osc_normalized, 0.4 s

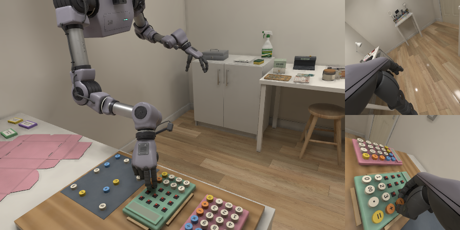R 454 -472 61, 0 -1 -100, 38 -92 1, 14, tips 15 32 124, 22 61 126, 5 60 124, -12 42 56, -28 39 51. L 326 366 202, 0 0 -100, -100 0 0, 96, tips 15 12 123, 26 -105 124, 5 -106 125, -16 -106 122, -40 -102 103. Base. Camera 800 -1012 588, -39 82 -42, 91 40 -8

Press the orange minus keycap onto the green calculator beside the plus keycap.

[-0.004, 0.000, -0.018, 0.000, 0.000, 0.000, 1.00, 0.000, 0.000, 0.000, 0.000, 0.000, 0.000, 0.000, 0.000, 0.000, 0.000, 0.000, 0.000, 0.000, 0.000, 0.000, 0.000, 0.000, 0.000, 0.000, 0.000, 0.000, -1.00, 0.000, 0.000, 0.000, 0.000, 0.000, 0.000, 0.000, 0.000, 0.000, 0.000, 0.000, 0.000, 0.000, 0.000, 0.000, 0.000, 0.000, 0.000]
